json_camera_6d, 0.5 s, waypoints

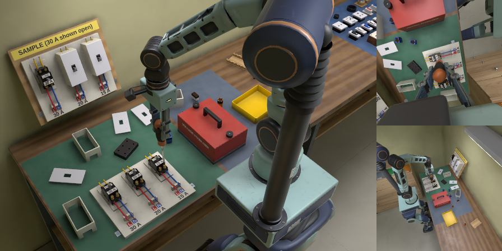R -83 12 1241, 0 70 72, 62 56 -55, 32. Base. Camera 1920, 1 -70 -71
{"arm": {"position": [-0.083, 0.012, 1.241], "rotation": [0.786, -0.440, 0.434, 0.618, 0.564, -0.547], "gripper": 0.032}, "base": [0.000, 0.000, 0.000]}

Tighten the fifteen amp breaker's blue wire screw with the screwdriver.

{"arm": {"position": [-0.079, 0.013, 1.240], "rotation": [-0.210, -0.697, 0.686, 0.978, -0.146, 0.151], "gripper": 0.000}, "base": [0.000, 0.000, 0.000]}
